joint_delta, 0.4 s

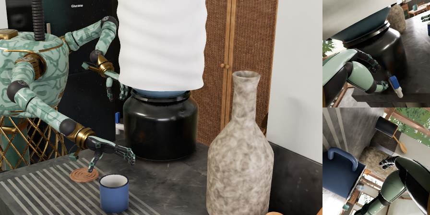R joints 91 79 62 67 -30 16 -118, 479 -584 114, 40 -84 -36, 91 40 9, 81, tips 13 -22 97, 18 100 97, 3 101 98. L joints 118 13 65 121 38 50 -51, 379 -96 154, 10 -46 -88, -93 28 -25, 30, tips 13 -18 104, 18 -61 105, 3 -61 105. Torso joints 709. Camera 784 -1769 735, -13 93 -34, 99 14 1

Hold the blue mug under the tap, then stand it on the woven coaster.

R551487422575625632347500t500500500i500500499m500500501 L465480492474461496510501t500500501i500500500m500499500
